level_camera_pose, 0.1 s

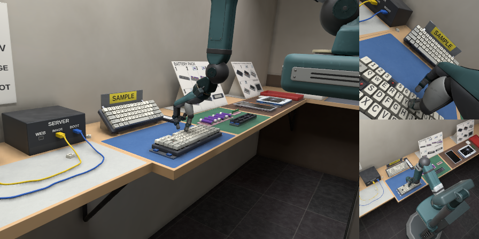R 24 264 918, -2 100 -2, -79 0 61, 10, tips 15 29 125, 15 64 125, 6 44 73. Camera 1138, 1 25 97, 100 -6 0
R506566480498600498421500561010t500500500i500500500m500500500

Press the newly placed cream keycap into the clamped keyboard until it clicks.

R506565480499600498421500561010
